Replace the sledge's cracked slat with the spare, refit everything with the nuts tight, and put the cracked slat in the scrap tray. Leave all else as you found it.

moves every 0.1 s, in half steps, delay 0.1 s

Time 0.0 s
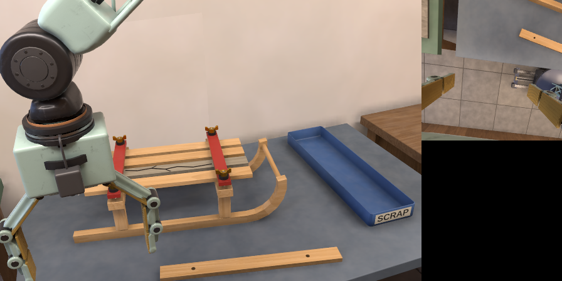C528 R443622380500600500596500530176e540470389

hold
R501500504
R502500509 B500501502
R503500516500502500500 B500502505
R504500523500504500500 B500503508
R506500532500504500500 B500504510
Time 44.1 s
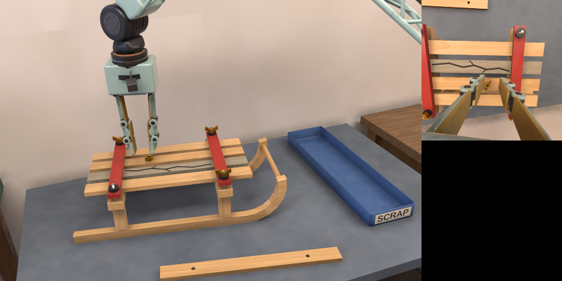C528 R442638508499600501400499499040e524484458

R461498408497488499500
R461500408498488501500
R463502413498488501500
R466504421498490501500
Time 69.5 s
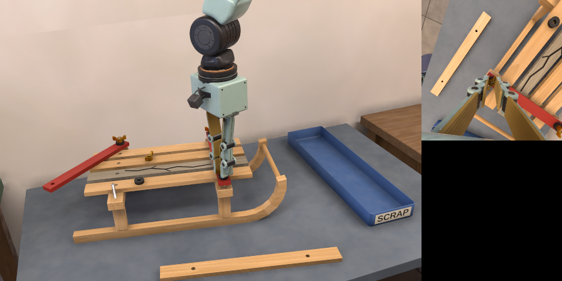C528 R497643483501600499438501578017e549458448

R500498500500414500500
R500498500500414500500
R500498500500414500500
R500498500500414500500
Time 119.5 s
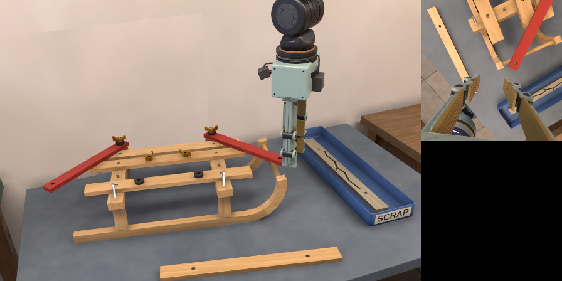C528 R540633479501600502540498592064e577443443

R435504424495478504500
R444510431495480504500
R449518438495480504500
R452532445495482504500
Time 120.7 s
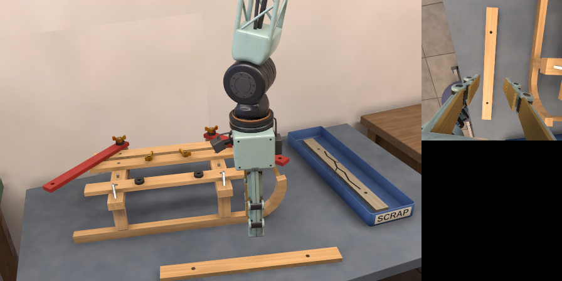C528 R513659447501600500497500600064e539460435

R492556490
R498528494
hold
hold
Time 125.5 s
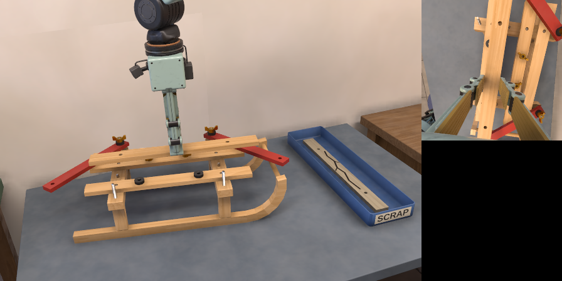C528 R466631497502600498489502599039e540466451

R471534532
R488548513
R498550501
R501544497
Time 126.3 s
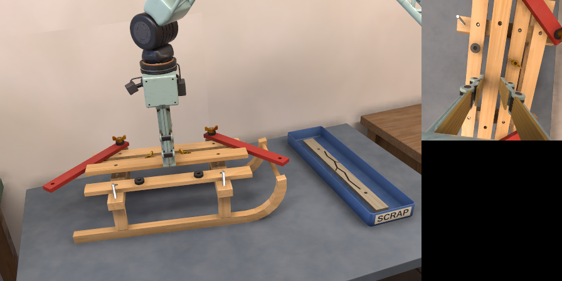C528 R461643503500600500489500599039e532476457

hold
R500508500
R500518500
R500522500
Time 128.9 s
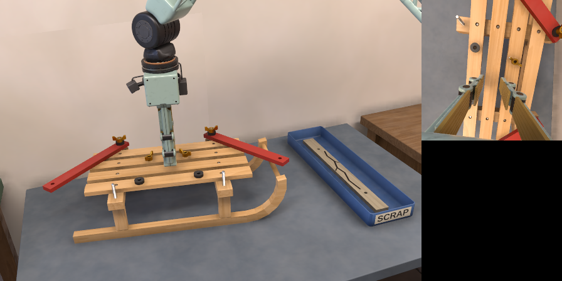C528 R462641503499600500492500600043e533475457

R558466506499524498500
R578476509499528498500
R594484512500532500500
R604492510499534498500
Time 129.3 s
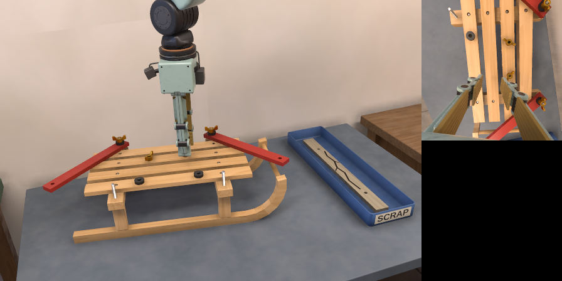C528 R476635505499600500511500599048e542467456

R607498513499534498500
R607500513499534496500
R609498511499534496500
R609500511499536496500
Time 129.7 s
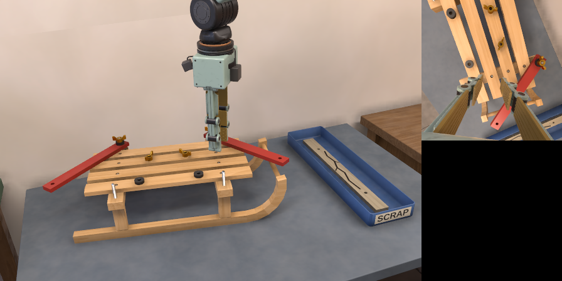C528 R498635507498600500536500593048e554460458

R609502513500536496500
R603502513500534496500
R593504510500530496500
R574508509499524496500
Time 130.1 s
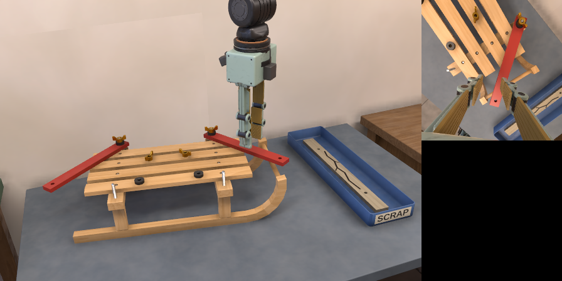C528 R520635509498600500558501581048e567454460

R550512507499518496500
R523508504
R506504500500502496500
R499500498
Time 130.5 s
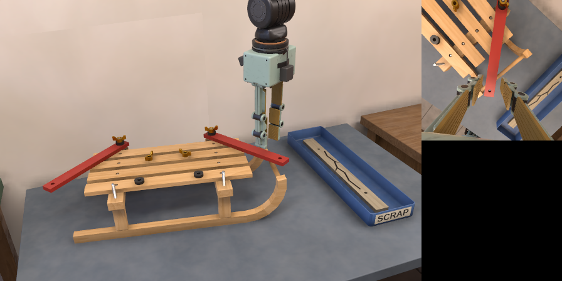C528 R529637510499600500566501575048e572453462

hold
R500504500
R500518500
R500536500
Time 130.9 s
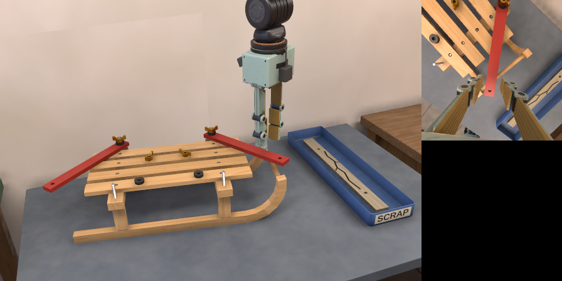C528 R529637510500600500566500575048e571453462

R500544500
R502542499
R502532499
R500524500
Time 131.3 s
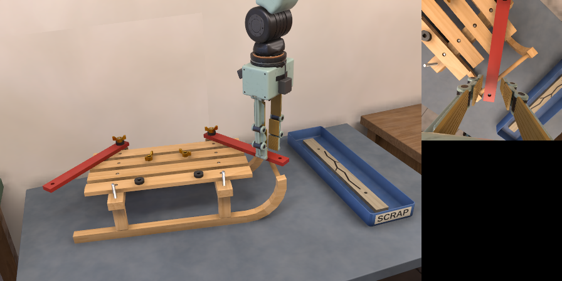C528 R529646510500600500566500575048e567457466

hold
R500504500
hold
R500500500500500500460
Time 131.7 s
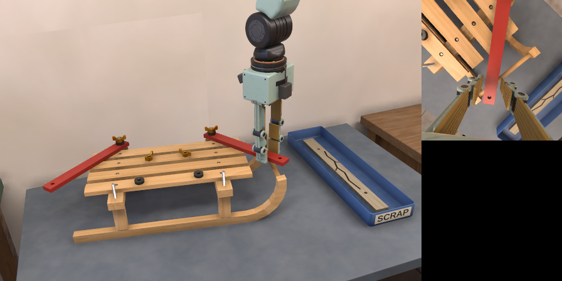C528 R529648510500600500566500575048e565459468

R498500501500500500460
R500500500500500500460
R500500500500500500460
R500500500500500500467
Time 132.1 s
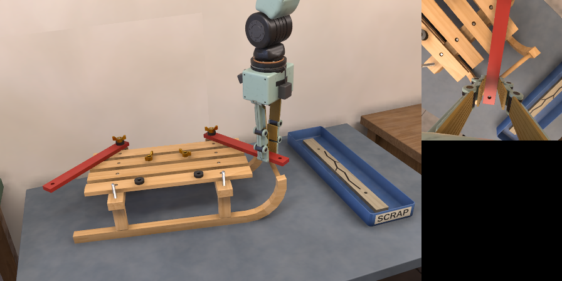C528 R529648510500600500566500575031e565459468

hold
hold
hold
R491488493496508495500
R478478482492516490500
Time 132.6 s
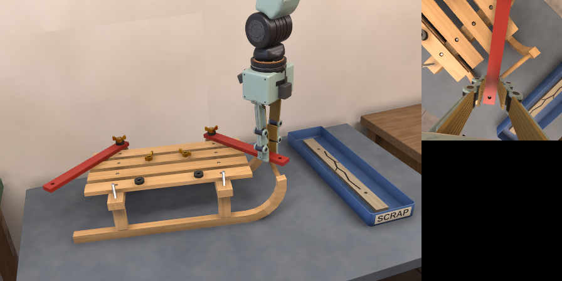C528 R529648510500600500566500575031e565459468

R464476471489524489500
R453478466490530491500
R446482465492534495500
R442484466492536496500
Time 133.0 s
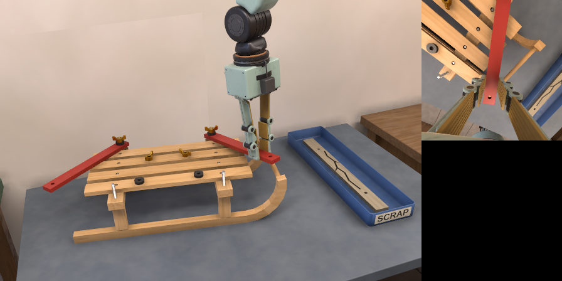C528 R521643504508599493580498561031e561460465

R441490469494536500500
R440494471495536504500
R438498476498536505500
R437500479498536505500
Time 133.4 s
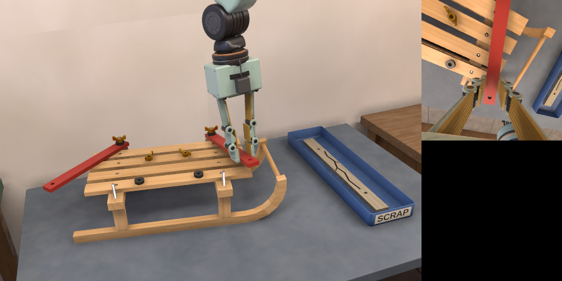C528 R509641498508599487593497537031e555462462

R443502485500532504500
R453500490500526504500
R467500493501518504500
R477500496501512504500
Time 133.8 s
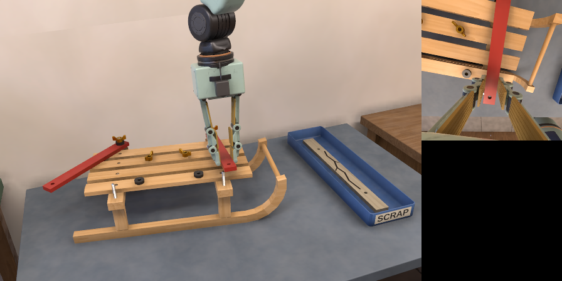C528 R498641495504599485599498516031e550464461

hold
R496500501501502502500
hold
hold
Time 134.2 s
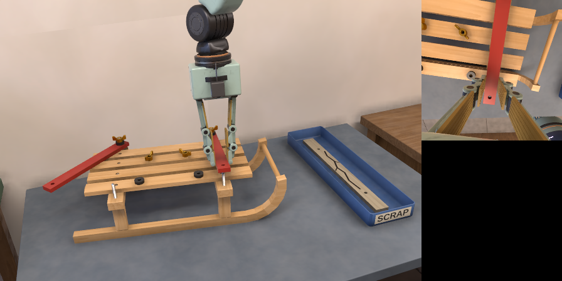C528 R496641494503599485599499512031e550464460

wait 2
R500498500
R501496502501500502500
R500500500503500501500
R502506499507500502500
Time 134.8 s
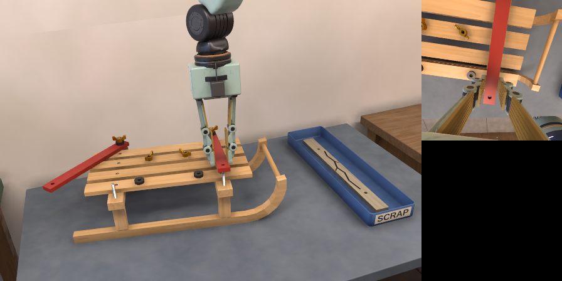C528 R496641494502599485599499512031e550464461

R499512498509502501500
R501512497511500500500
R501518497513500501500
R500524496516500503500
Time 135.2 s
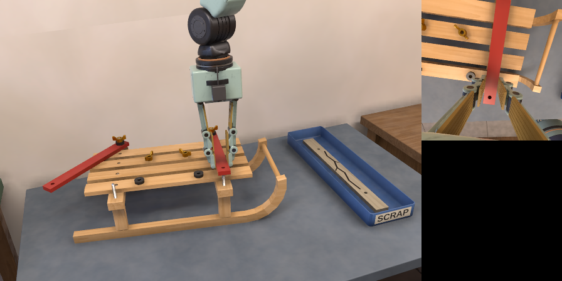C528 R496643494502599489599500512031e549463459

R500524496515500501500
R499518498513500501500
R499510498
hold
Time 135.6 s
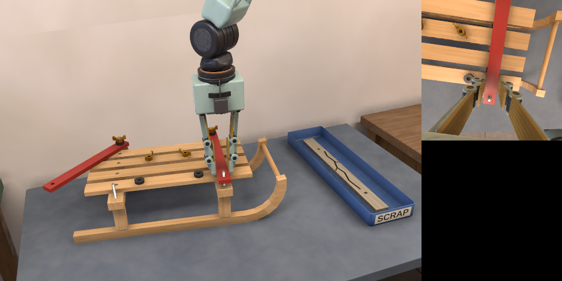C528 R496648493500600499599500512031e547463456

hold
hold
hold
R500500500500500500517
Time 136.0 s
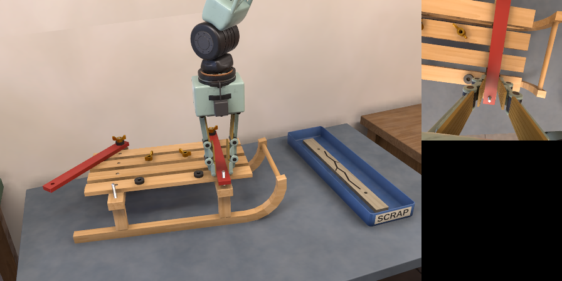C528 R496648493500600501599500512031e547463455

hold
hold
hold
hold
hold
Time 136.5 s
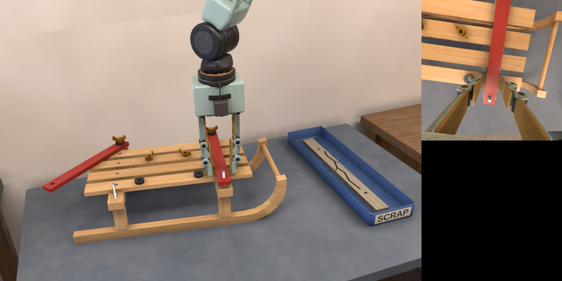C528 R496648493500600501599500512048e547463455

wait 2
R500478500500498500492
R499458498500494500500
R493450498500470500500
R480460499499446498500
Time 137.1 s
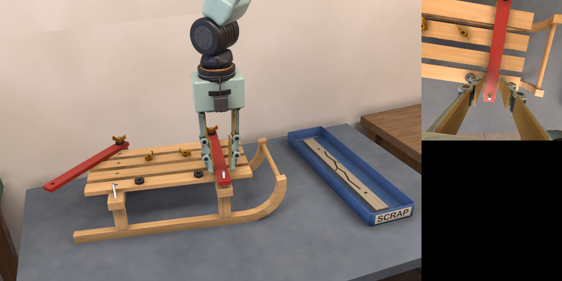C528 R496644493500600501599500514040e549461453

R467474497499432498500
R457484495499430498500
R454498496500430500500
R453504494498432501500
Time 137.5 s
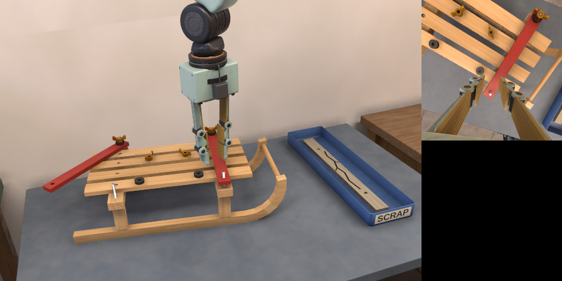C528 R490637492500600501584500555040e549459450

R460508496498436501500
R469514497500446500500
R482512498501468502500
hold
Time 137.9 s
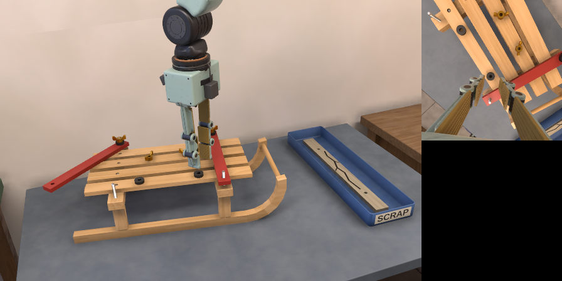C528 R482639492501600500550500586040e544463450

hold
hold
R500522500
R498542501
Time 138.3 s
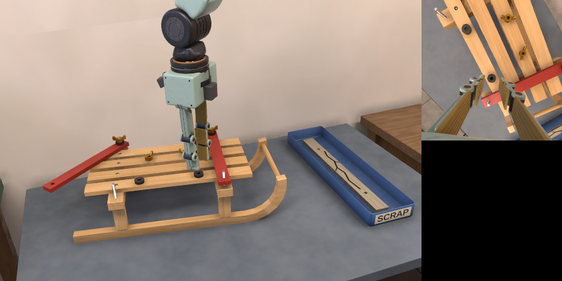C528 R481639491500600500546500589040e543463450

R498548501
R499532498
R499514498
hold
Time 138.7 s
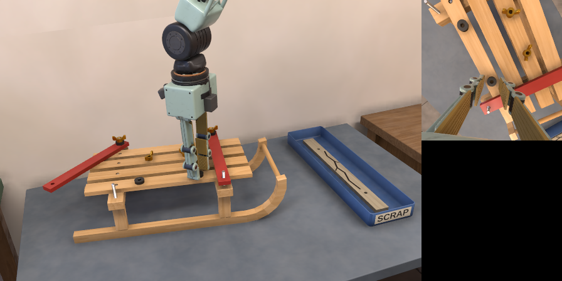C528 R481647491500600500546500589040e539468453

hold
R500500500500500500460
hold
hold
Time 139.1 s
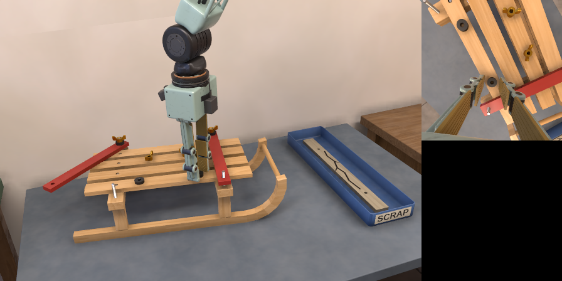C528 R481648491500600500546500589040e539468453

hold
hold
hold
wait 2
R502474499
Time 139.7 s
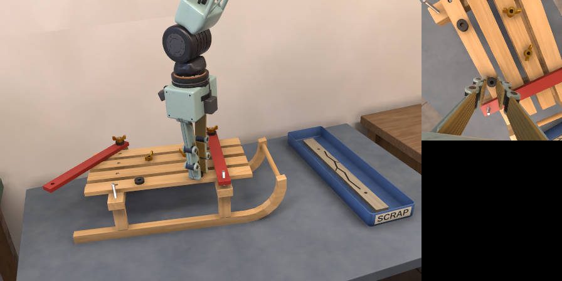C528 R481648491500600500546500589024e539468453

R507450497
R522442490
R534456483500502500500
R554474473
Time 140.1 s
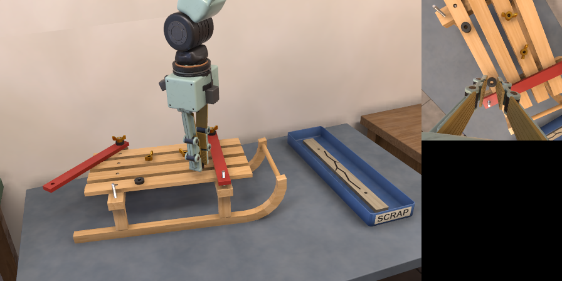C528 R483640490500600500546500589024e544463450

R567488467497502499500
R560504471497502499500
R544514479
R522512490
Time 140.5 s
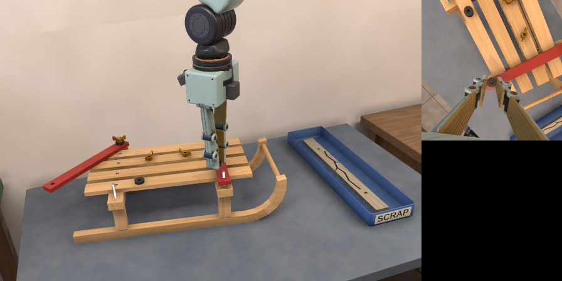C528 R494637485498600500548500588024e552456446

hold
hold
hold
R502506499
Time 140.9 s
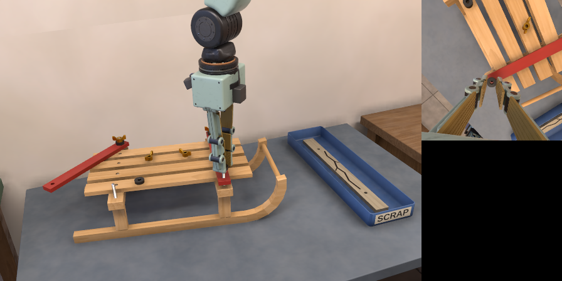C528 R497639483500600500548500588024e552456447

R503510501
R501514502
R500514500
R500518500
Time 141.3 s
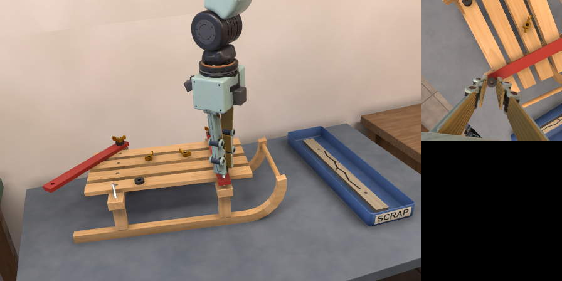C528 R497640483500600499548501588024e551457447

R500520500
R500520500
R500516500
hold
